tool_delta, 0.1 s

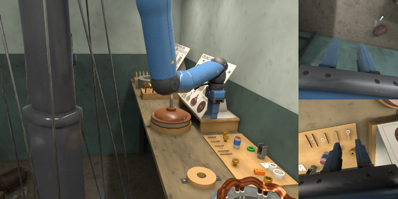R 294 397 986, -1 100 1, -16 -1 99, 31. L -443 299 1288, -5 97 25, -98 -1 -19, 40. Base. Camera 515, 1 32 95, 100 -2 0

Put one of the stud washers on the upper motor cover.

R497496530500500501500 L500500500 B500500500
